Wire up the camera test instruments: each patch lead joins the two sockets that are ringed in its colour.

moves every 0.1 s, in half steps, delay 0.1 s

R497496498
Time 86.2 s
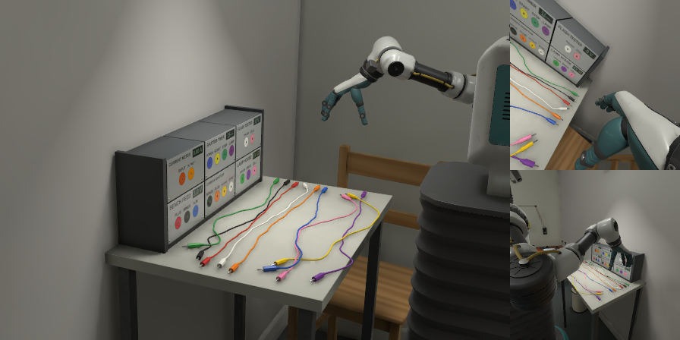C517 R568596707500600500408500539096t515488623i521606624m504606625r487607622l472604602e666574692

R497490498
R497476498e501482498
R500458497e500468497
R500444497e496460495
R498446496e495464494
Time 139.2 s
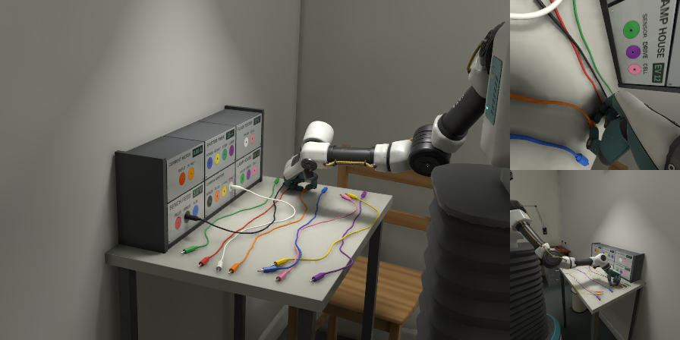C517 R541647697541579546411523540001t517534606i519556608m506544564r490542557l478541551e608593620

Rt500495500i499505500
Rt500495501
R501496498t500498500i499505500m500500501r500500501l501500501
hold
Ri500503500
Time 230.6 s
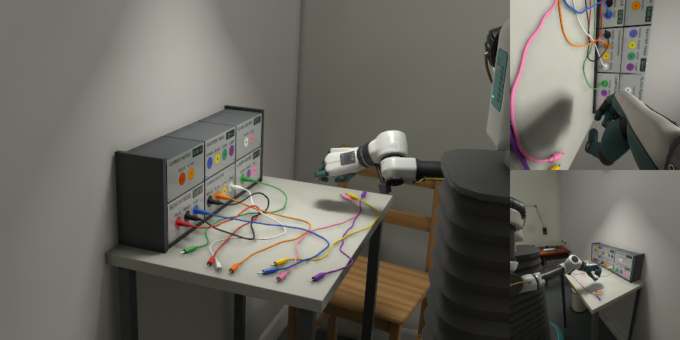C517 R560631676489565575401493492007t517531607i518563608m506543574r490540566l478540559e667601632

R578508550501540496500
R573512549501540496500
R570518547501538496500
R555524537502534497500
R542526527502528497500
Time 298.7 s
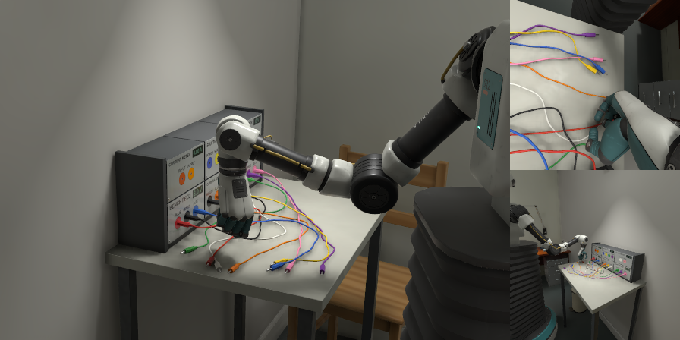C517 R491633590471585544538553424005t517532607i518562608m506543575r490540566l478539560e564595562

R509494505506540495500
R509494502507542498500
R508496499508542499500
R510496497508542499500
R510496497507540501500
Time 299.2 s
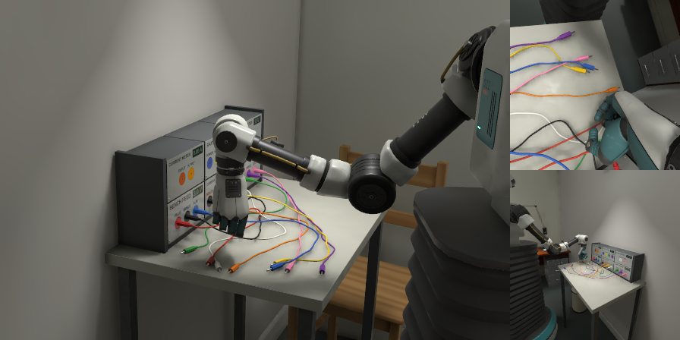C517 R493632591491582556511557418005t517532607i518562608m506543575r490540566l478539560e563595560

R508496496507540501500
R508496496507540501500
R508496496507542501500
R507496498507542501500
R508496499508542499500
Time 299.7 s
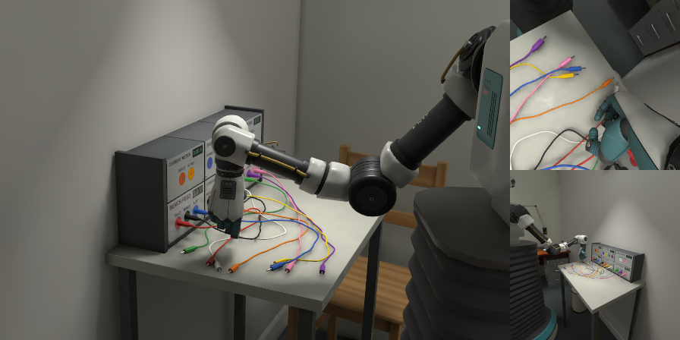C517 R496632591514579560480562424005t517532607i518562608m506543575r490540566l478539560e563596559

R508494499508540499500
R510494497507540501500
R506496495506540502500
R505496496506542502500
R504496495508542503500
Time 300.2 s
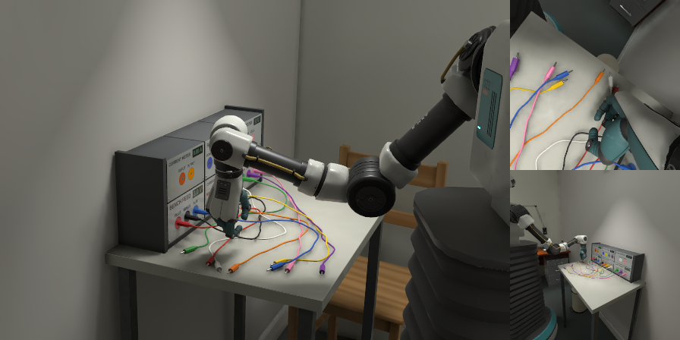C517 R498632591535575556455566440005t517532607i518562608m506543575r490540566l478539560e562596558

R502496494509540505500
R501496493509540505500
R501496493508540506500
R498496493508540506500
R501496493509540507500
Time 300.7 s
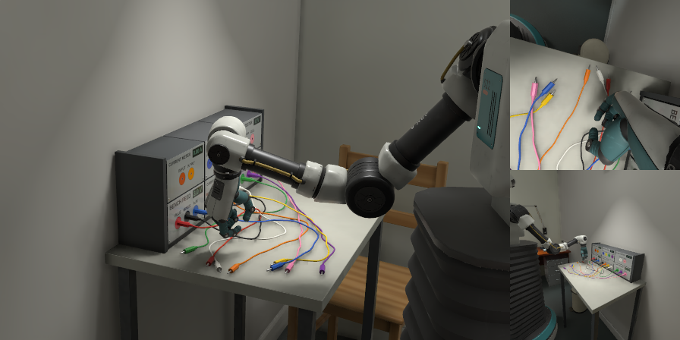C517 R498631590549574547436567461005t517532607i518562608m506543575r490540566l478539560e561596556

R501496493509540507500
R501496493508540506500
R501496493508540506500
R501496493508542506500
R502498494509540507500
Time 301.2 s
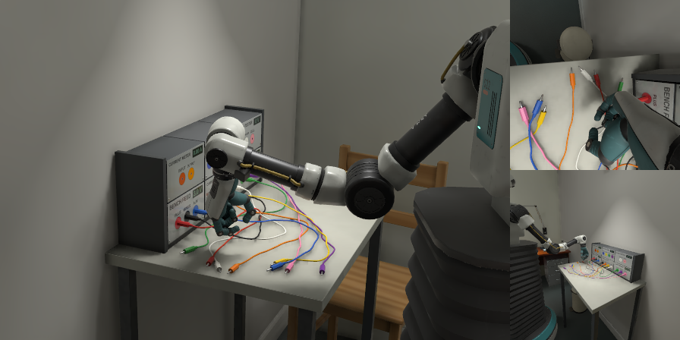C517 R498631588559574533424565491005t517532607i518562608m506543575r490540566l478539560e561596554

R499496494509540507500
R496496495510540510500
R494496495509540512500
R494496495509538512500
R494496495509538512500
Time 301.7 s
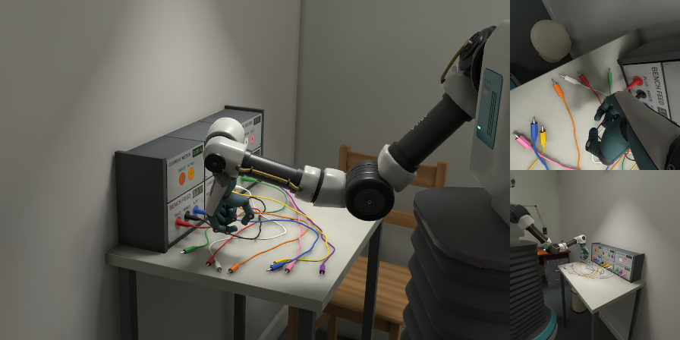C517 R497632586562577517422558522005t517532607i518562608m506543575r490540566l478539560e560596553

R492498497510538513500
R492498497510538513500
R494498495510538513500
R494496495510540513500
R492498497510540513500
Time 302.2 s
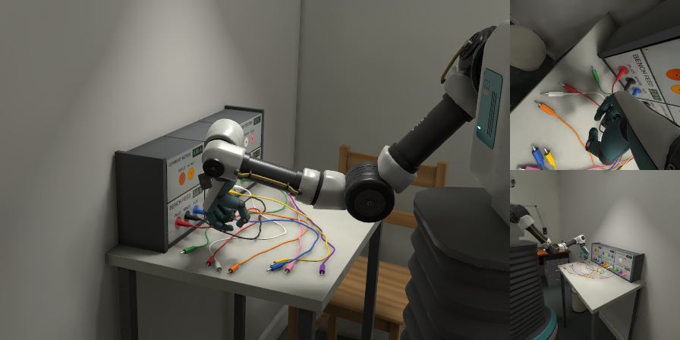C517 R495632585556583503430545555005t517532607i518562608m506543575r490540566l478539560e560596551

R492498497509538515500
R492496497509538515500
R494496495509538515500
R491496498509538515500
R492498501509536517500
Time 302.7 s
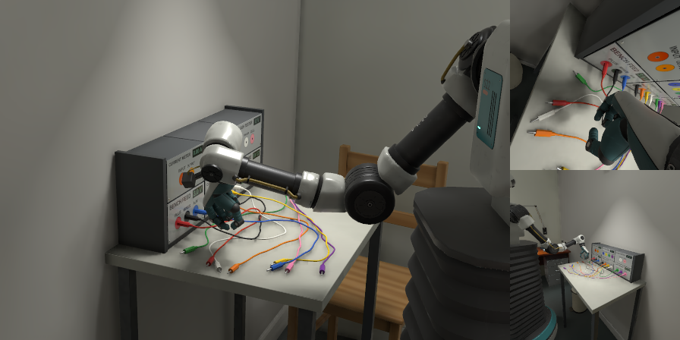C517 R492632584545589493445534577005t517532607i518562608m506543575r490540566l478539560e560596549

R490498503510536520500
R492500501510536520500
R490498500510536520500
R489498501511534519500
R489498501510534520500
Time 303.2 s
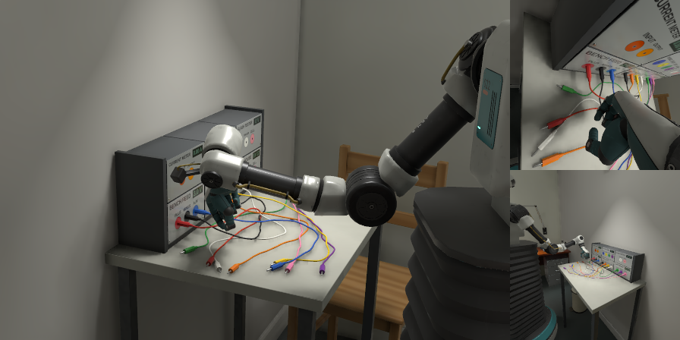C517 R489633585527596489468520593005t517532607i518562608m506543575r490540566l478539560e560597547

R489498501510536520500
R490498500510536520500
R490498500510536520500
R490500503511534521500
R490500503511534521500
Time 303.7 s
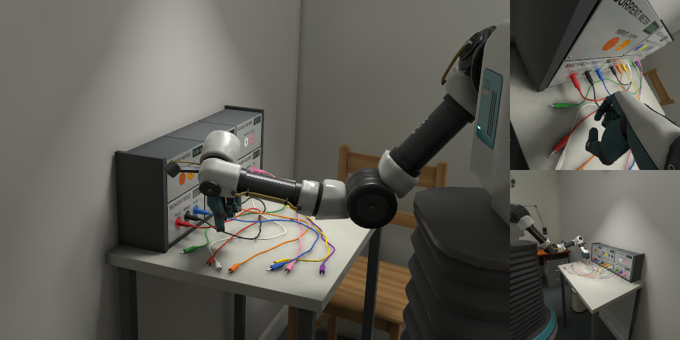C517 R485634586507599492495508600005t517532607i518562608m506543575r490540566l478539560e560597545

R492500501510532523500
R492500501509532525500
R493500502509532527500
R492500504509532527500
R492502504509532527500
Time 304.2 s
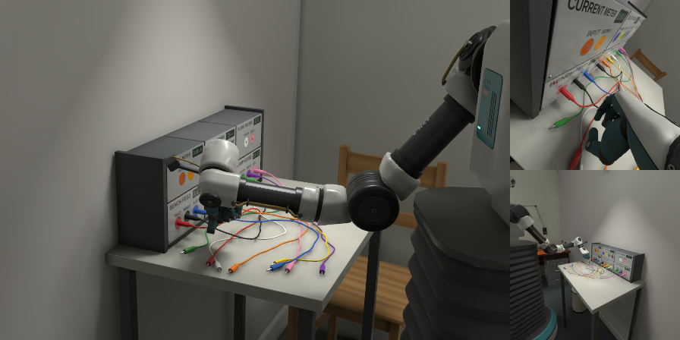C517 R481634587485599501522502597005t517532607i518562608m506543575r490540566l478539560e561598542

R493502502510532526500
R493502502510530526500
R492502501509530527500
R493504502509530527500
R493504502510528526500
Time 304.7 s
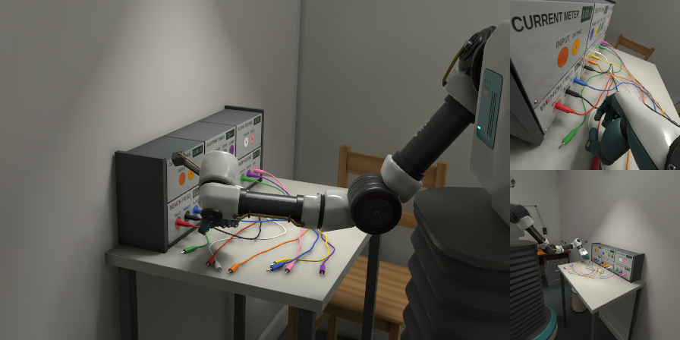C517 R478636589465592516547503588005t517532607i518562608m506543575r490540566l478539560e561598540

R493510502511522521500
R494516501511514516500
R498520499509504507500
R501516498508498503500
R501508498
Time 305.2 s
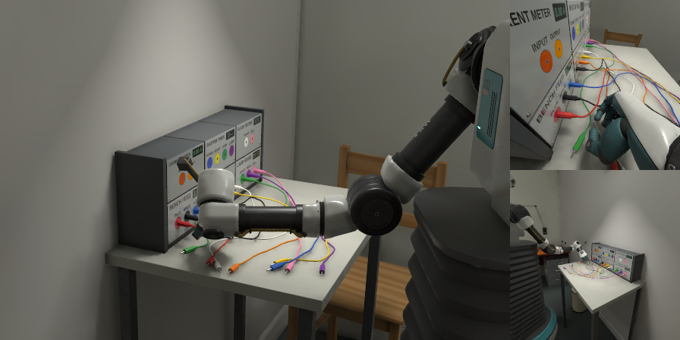C517 R476640590456585528558503582005t517532607i518562608m506543575r490540566l478539560e561598538

hold
hold
hold
R491502505t500505500i500495500
R480508512
R472514519i500495500
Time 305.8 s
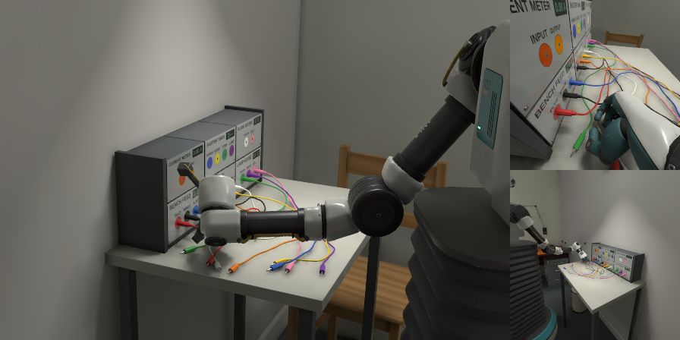C517 R475641591455585529557502582001t517535607i518560608m507543575r490540567l478539560e559597539

R472518519i501494500
R481522511500500500500
R493522502t500496500i501494499
R502520497i501494498
R506512495
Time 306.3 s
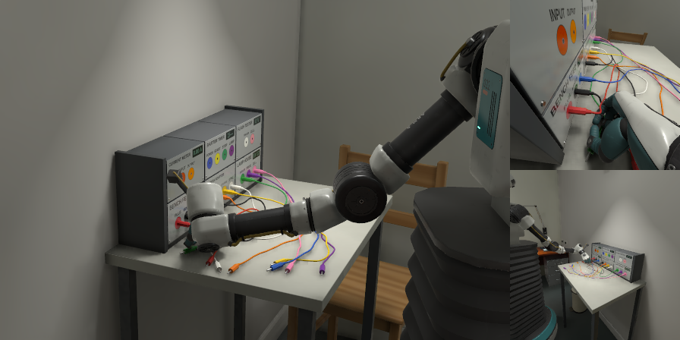C517 R470647594456585529557502582000t518536607i519552608m507543575r490540566l478539560e553592541

R516508489t500502499i500499499m500500499r500500499
R522506484t500507498i501497498m500500497r500500498l500501498
R528504481t500511495i502493495r500500497l501500497
R528504481t500512495i502491494m500500497r500500497l501501497
R528502481t499511495i502490494m500500497r500500497l501501497
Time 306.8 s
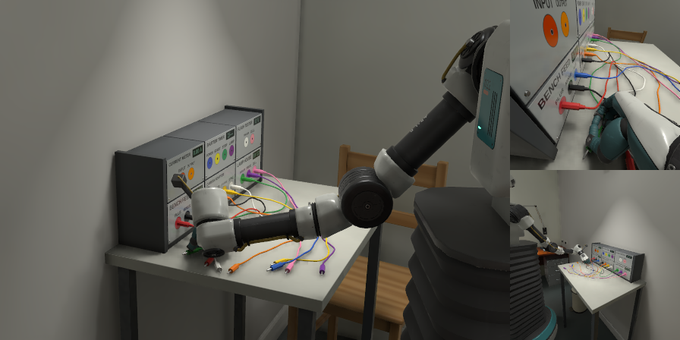C517 R473648592455584529557502582000t520538605i520549606m507543572r490540564l479539557e558596539

R526500482m500500497r500500497
R520490488t499511494m500500497r500500497l500500498
R511476493t499511494l500500498
R505464496t499507496i501496496m499500500r499500500l501500500
R504460495t499498501i499506500m500499503r500500502l500500503
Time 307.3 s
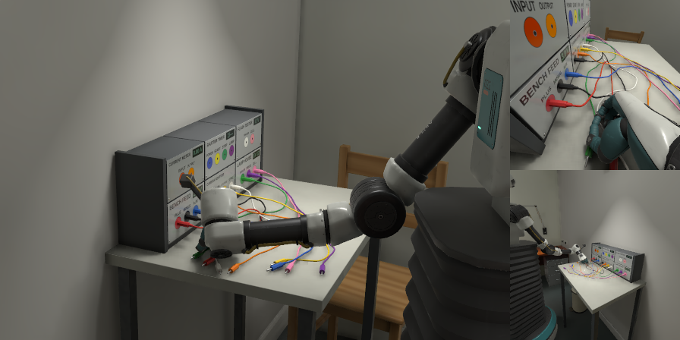C517 R477645589455585529557502582000t519539606i520549607m507544568r490540560l479540554e562599538

R504474495t498493502i498514501m500500505r500501505l500499503
R502486497t499492502m500500505r500501504
Ri499508501m500500502r500500503l500500502
Rt500498499m500500502l500500502
Rt500499499
